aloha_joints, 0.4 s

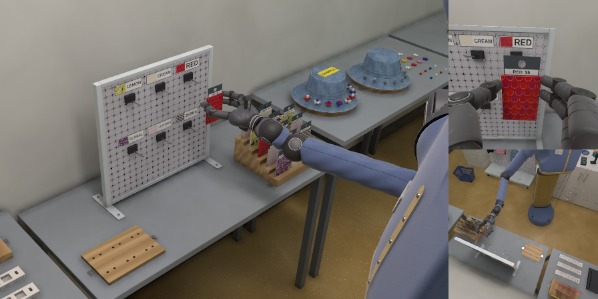R joints -9 40 12 99 15 -20 129, 785 -800 1122, 89 -46 -1, -46 -89 -3, 72, tips 0 -52 177, 15 42 178, -15 43 178. Torso joints 914. Base. Camera 221 834 2076, 26 -79 -56, -94 -34 5
[-0.162, 0.695, 0.216, 1.731, 0.258, -0.343, 2.252, 0.48, 0.000, -0.052, 0.177, 0.015, 0.042, 0.178, -0.015, 0.043, 0.178, 0.914, 0.000, 0.000, 0.000]

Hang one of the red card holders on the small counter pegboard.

[-0.088, 0.697, 0.172, 1.694, 0.260, -0.356, 2.224, 0.38, 0.000, -0.048, 0.177, 0.015, 0.039, 0.178, -0.015, 0.040, 0.177, 0.914, 0.000, 0.000, 0.000]
